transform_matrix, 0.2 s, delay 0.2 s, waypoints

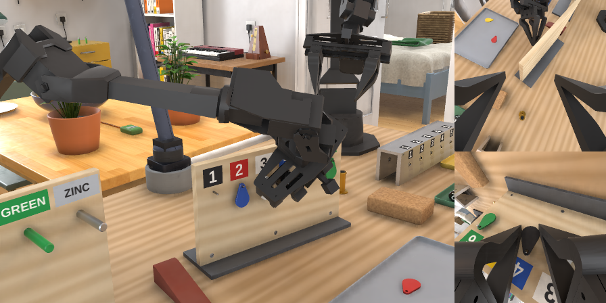R 359 6 102, -50 48 -72, -9 -86 -50, 23. L 303 157 216, 26 -60 -76, -88 -47 7, 66. Camera 847 -529 402, -74 60 -32, 64 77 -3
right matrix: 0.859 -0.095 -0.503 0.359 0.186 -0.858 0.479 0.006 -0.477 -0.505 -0.719 0.102; gripper: 0.023
left matrix: 0.399 -0.880 0.259 0.303 -0.651 -0.470 -0.596 0.157 0.646 0.069 -0.760 0.216; gripper: 0.066

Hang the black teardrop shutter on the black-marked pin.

right matrix: 0.853 -0.096 -0.512 0.359 0.180 -0.868 0.463 -0.043 -0.489 -0.487 -0.723 0.101; gripper: 0.013
left matrix: 0.400 -0.879 0.259 0.303 -0.650 -0.471 -0.596 0.157 0.646 0.070 -0.760 0.215
